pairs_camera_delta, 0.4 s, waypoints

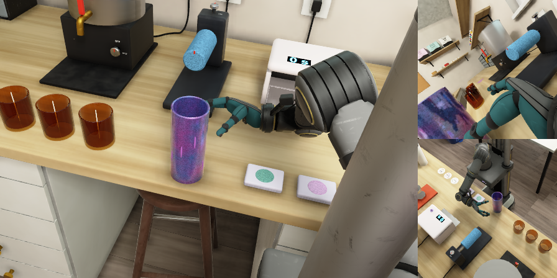R -2 -42 791, -85 37 -37, -52 -59 62, 81, tips 13 -10 103, 18 89 104, 3 90 105. Camera 575, 8 -76 -65

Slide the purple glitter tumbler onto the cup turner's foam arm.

position x=-22 y=+44 z=-37 rotation rx=+0.1 ry=-0.3 rz=+0.3 thumb thumb_x=+0 thumb_y=+0 thumb_z=+0 index index_x=+0 index_y=+0 index_z=+0
